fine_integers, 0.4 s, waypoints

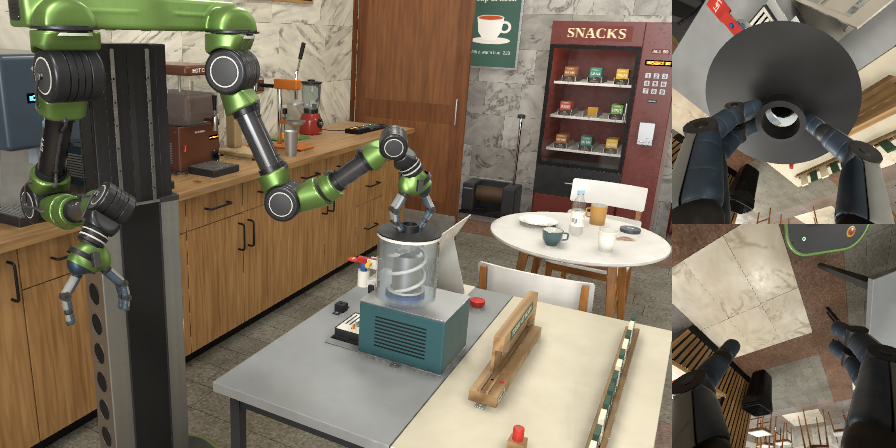R 267 -285 1031, 18 0 -98, 3 100 1, 100, tips 0 -59 145, 12 58 147, -12 58 146. L 492 501 1125, -1 -5 -100, 49 87 -5, 43, tips 0 29 143, 12 -31 146, -12 -31 147. Base. Camera 1527 -826 1623, -68 68 -29, 70 71 3
26743,-28469,103108,460,29613,73,9981,0,-5903,14546,1152,5805,14672,-1151,5770,14643,49205,50097,112526,7992,30306,-786,4267,0,2857,14340,1152,-3098,14612,-1152,-3141,14655,0,0,0

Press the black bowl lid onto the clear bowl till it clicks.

26760,-28436,103140,461,29608,78,9997,0,-5929,14542,1152,5765,14650,-1151,5802,14637,49132,49962,111830,8036,30201,-177,2763,0,493,13592,1152,-871,13998,-1152,-795,14018,-5,1,3
